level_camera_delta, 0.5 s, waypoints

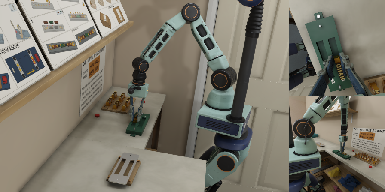R 33 800 1845, 0 100 -1, -98 0 19, 20. Base. Camera 1665, 3 35 94, 100 -10 0

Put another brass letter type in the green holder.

R500480503501500500501 B500500500
